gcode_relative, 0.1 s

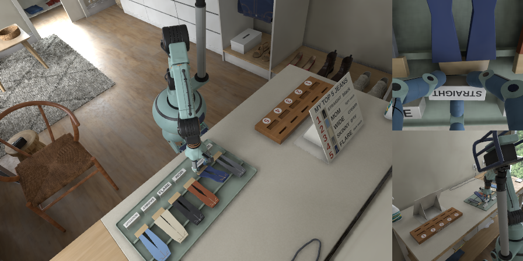R 365 -241 30, 0 0 -100, -46 -89 0, 30, tips 0 -25 147, 19 10 147, -21 11 148. Base. Camera 953 -582 1001, -57 35 -74, 66 74 -15

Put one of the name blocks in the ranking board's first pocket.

G91 G1 X-0.1 Y0.0 Z0.7 A0.0 B0.0 C0.0 S13.2
M100 (index) -1.0 -0.5 -1.3
M100 (middle) 1.0 -0.4 -0.5
